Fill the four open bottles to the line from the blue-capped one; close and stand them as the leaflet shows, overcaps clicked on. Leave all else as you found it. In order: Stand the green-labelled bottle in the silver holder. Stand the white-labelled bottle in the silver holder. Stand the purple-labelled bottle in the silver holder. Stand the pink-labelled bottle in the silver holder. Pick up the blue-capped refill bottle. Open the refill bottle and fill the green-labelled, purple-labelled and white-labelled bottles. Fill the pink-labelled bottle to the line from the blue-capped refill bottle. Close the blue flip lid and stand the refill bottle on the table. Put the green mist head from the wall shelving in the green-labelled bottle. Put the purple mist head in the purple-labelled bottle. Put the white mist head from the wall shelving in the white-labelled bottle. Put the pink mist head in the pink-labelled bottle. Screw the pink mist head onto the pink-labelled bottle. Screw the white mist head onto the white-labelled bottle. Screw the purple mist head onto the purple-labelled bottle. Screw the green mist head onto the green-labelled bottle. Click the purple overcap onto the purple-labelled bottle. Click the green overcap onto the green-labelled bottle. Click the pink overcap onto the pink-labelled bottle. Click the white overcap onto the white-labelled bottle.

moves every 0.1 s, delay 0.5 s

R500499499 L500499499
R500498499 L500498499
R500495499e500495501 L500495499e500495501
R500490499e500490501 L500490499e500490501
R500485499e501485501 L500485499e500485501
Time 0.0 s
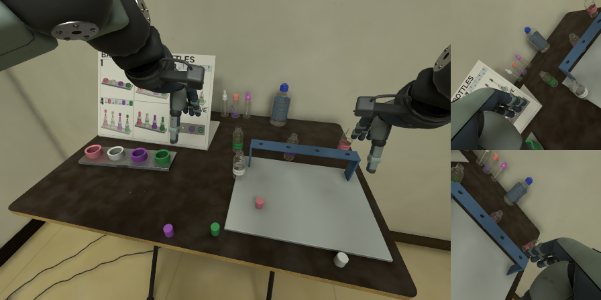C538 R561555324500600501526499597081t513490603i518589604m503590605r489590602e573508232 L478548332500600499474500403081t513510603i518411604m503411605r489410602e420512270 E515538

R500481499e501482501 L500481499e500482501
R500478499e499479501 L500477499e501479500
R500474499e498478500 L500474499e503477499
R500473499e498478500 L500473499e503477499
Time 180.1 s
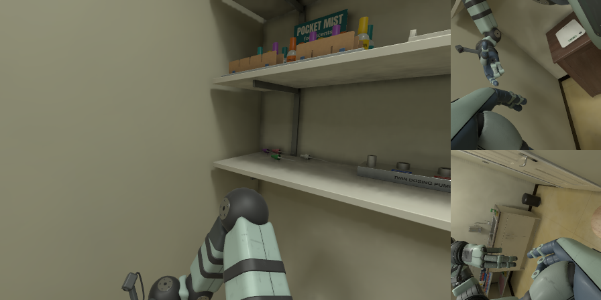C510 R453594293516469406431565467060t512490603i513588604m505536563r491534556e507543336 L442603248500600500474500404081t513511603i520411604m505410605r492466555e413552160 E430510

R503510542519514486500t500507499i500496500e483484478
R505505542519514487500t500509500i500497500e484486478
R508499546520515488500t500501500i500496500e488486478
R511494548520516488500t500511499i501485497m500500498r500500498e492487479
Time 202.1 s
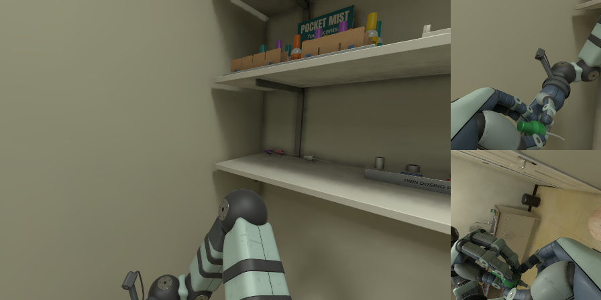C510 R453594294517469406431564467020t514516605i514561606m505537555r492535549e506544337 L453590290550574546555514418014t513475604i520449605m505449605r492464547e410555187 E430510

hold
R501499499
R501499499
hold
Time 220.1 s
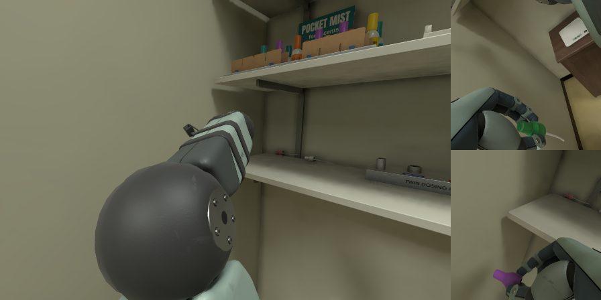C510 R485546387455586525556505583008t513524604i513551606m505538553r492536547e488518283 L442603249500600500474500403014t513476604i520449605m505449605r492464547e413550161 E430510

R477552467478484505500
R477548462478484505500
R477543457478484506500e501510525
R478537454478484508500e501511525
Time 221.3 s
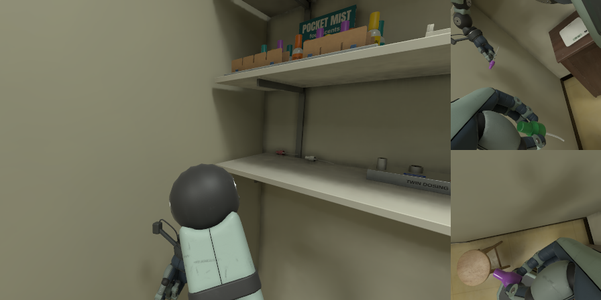C510 R456609343463546419490584553008t514524604i513551606m505538553r492536547e492527315 L443603249500600500474500403014t513476604i520449605m505449605r492464547e414550161 E430510

R497486458483487515500e511514518
R500481457483487517500e513515519
R503477460483487518500e517516520
R505475464483488518500e518518521
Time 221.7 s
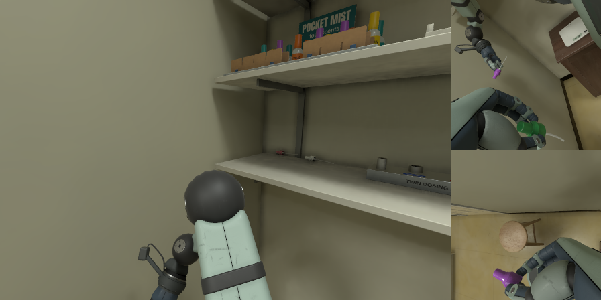C510 R451611324476519405468591526008t514524604i513551606m505538553r492536547e494531321 L443603249500600500474500403014t513476604i520449605m505449605r492464547e414550161 E430510

R506478473487490515500e514516516
R505483482491493511500t500516495e511513512
R503491490495497506500e507509507
hold
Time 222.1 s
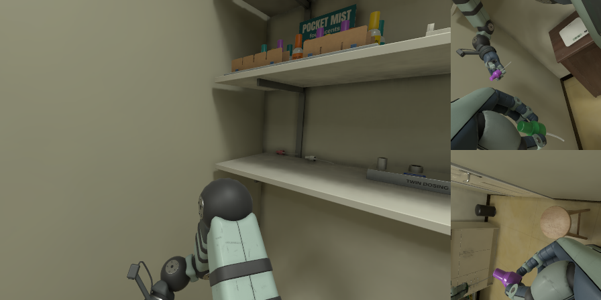C510 R450604305496489401445584493008t514524604i513551606m505538553r492536547e499537329 L443603249500600500474500403014t514476604i520449605m505450605r492464547e414550161 E430510

R501499498 Lt501482494
hold
hold
hold
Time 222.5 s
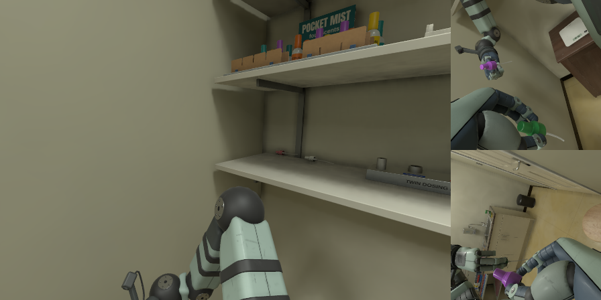C510 R452594294515471406432566469008t514524604i513551606m505538553r492536547e505543336 L442603249500600500474500403014t514476604i520449605m505450605r492464547e413550161 E430510

R500500498
R500501498
hold
hold
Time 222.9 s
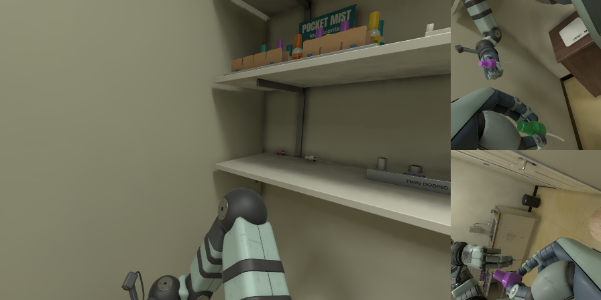C510 R453593293516469406431564467007t513524604i513551606m505538553r492536547e506544336 L443603249500600500474500403014t514476604i520449605m505450605r492464547e414550161 E430510

hold
B499501501
B496505504
R501499498500499500500 B492509508
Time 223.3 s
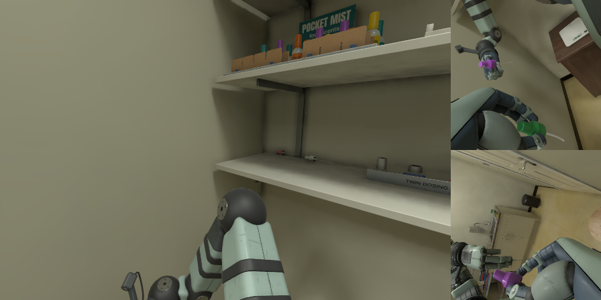C510 R452594293516469406431564467007t513524604i513551606m505538553r492536547e506544336 L442603249500600500474500403014t514476604i520449605m505450605r492464547e414550161 E430510

B487514512
Lt500482494 B483519517
B479523521
B475527524
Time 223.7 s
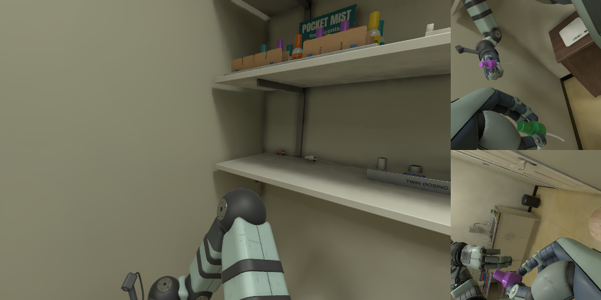C510 R452594293516469406431564467007t513524604i513551606m505538553r492536547e506544336 L443603249500600500474500403014t514476604i520449605m505450605r492464547e414550161 E430510

Rt503516495 B471532528
B468535531
Lt501485495i498509497m500507497 B464538535
Lt501488497i498508498m500506498 B461542538
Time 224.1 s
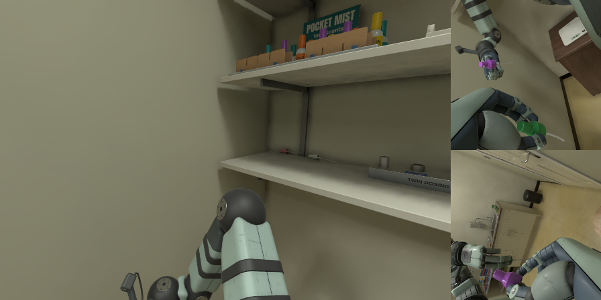C510 R453594292516469406431564467007t513524604i513551606m505538553r492536547e506543335 L443603248500600499474499403014t513476604i520449605m505450605r492464547e414550159 E430510

B458545540
B456547542
B454548544
B452550545
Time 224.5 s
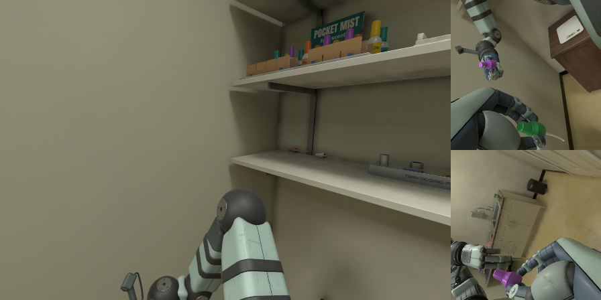C510 R453594293516469406431564467008t514524604i513551606m505538553r492536547e506544336 L443603249500600500474500403014t513476604i520449605m505449605r492464547e414550160 E430510

B450552548
B449553549
B449553549
B449553548
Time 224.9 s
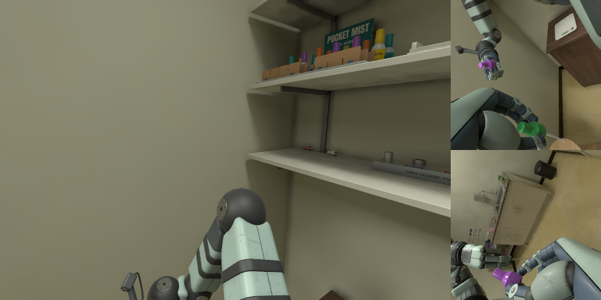C510 R453594293516469406431564467008t514524604i513551606m505538553r492536547e506544336 L443603249500600500474500403015t512477604i519449606m505450605r492464547e414550160 E430510

B450553548
B451552547
B452550546
B452550545
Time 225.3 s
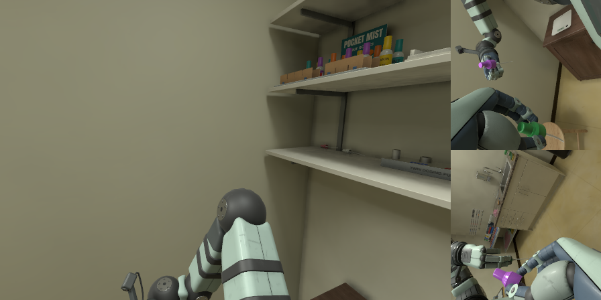C510 R453594293516469406431564467008t514524604i513551606m505538553r492536547e506544336 L443603249500600500474500403015t512477605i519449606m505450605r492464547e414550161 E430510

Rt500516495 B455548543
R502499498 B458545541
B460542539
B463539536
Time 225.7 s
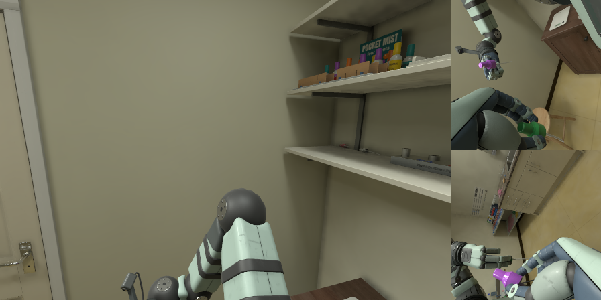C510 R453594293516469406431564467008t514524604i513551606m505538553r492536547e506544337 L443603249500600500474500403015t512477605i519449606m505450605r492464547e414550162 E430510

B467536532
B469533529
B473529526
B478524522
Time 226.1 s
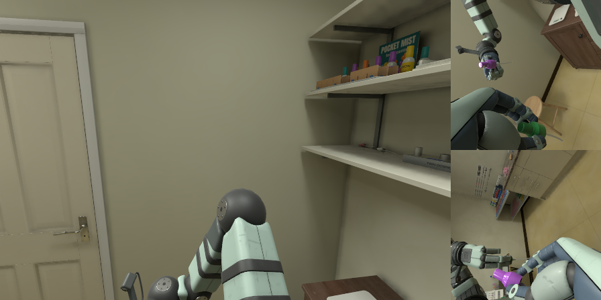C510 R452594293516469406431564467007t513524604i513551606m505538553r492536547e505544335 L443603249500600500474500403015t512477605i519449606m505450605r492464547e416550158 E430510

B482520518
B486515513
B490511510
B495506505
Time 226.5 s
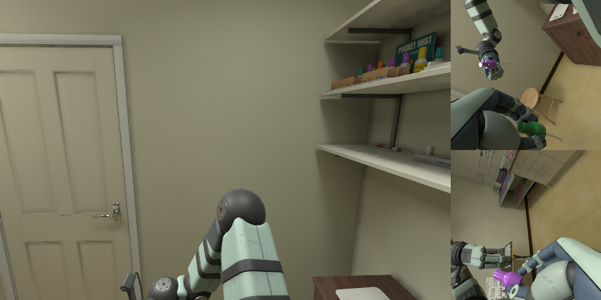C510 R452594293516469406431564467007t513524604i513551606m505538553r492536547e505544336 L442603249500600500474500403015t512477605i519449606m505450605r492464547e415550159 E430510

B499503502
B501505503
B502511507
B502518512
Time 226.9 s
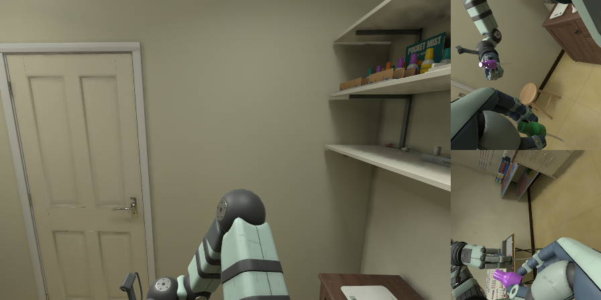C510 R452594293516469406431564467007t513524604i513551606m505538553r492536547e505544338 L442603250500600500474500403015t512477605i519449606m505450605r492464547e413550162 E430510

B502524516
Rt503516495 B502530520
B503535524
B504541528
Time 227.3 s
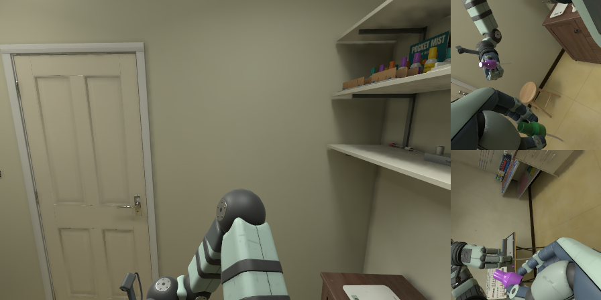C510 R452594293516469406431564467007t513524604i513551606m505538553r492536547e505544336 L442603249500600500474500403015t512477605i519449606m505450605r492464547e413550160 E430510

B504546531
B504551534
B504556538
B504559540
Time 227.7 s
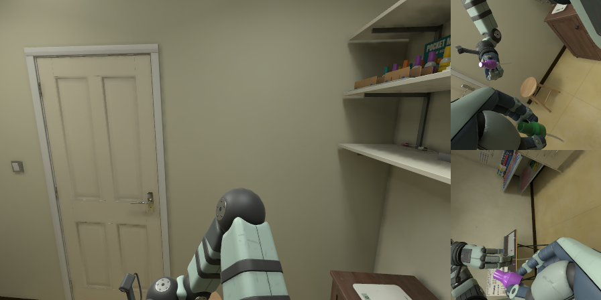C510 R452594292516469406431564467007t513524604i513551606m505538553r492536547e505544336 L442603248500600500474500403015t512477605i519449606m505450605r492464547e414550159 E430510

B504563542
B505566544
B505567545
B505570547
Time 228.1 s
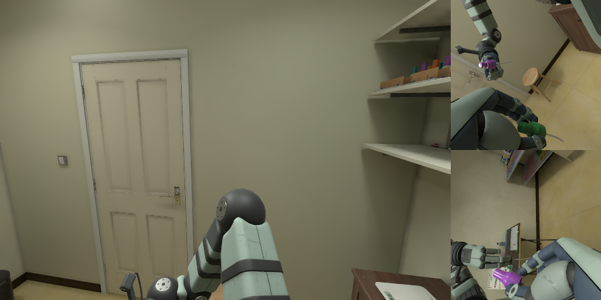C510 R452594292516469406431564467008t514524604i513551606m505538553r492536547e502544332 L442603249500600499474499403015t512477605i519449606m505450605r492464547e413550155 E430510

B505570547
B505572549
B504572549
B504571548
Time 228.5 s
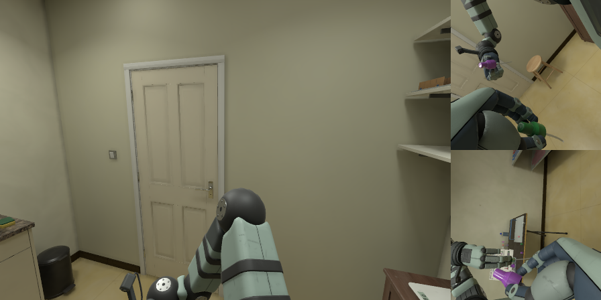C510 R452594293516469406431564467008t514524604i513551606m505538553r492536547e502544333 L443603249500600500474500403015t512477605i519449606m505450605r492464547e413550155 E430510

B505571547
B505569546
B505567545
B504564543
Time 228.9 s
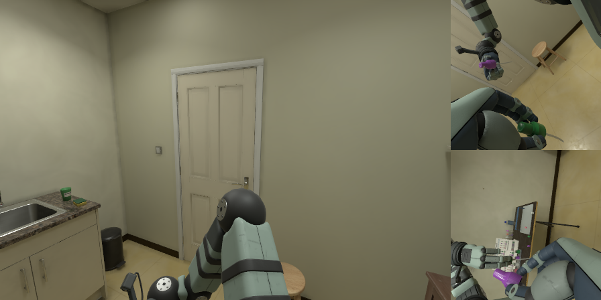C510 R452594293516469406431564467008t514524604i513551606m505538553r492536547e506544336 L443603249500600499474499403015t512477605i519449606m505450605r492464547e414550160 E430510

B504561541
Rt500516495 B504559540
B504554537
B504550534
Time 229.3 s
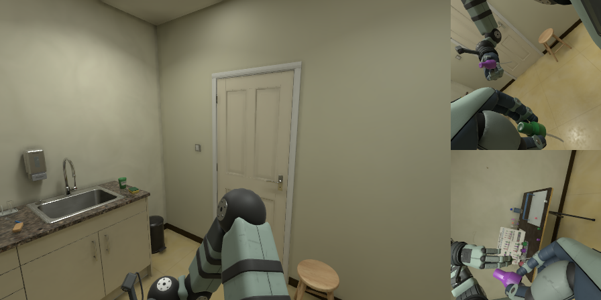C510 R453594293516469406431564467008t514524604i513551606m505538553r492536547e502544333 L443603249500600500474500403015t512477605i519449606m505450605r492464547e413550156 E430510

B504545530
B504540526
B503534523
B503528519
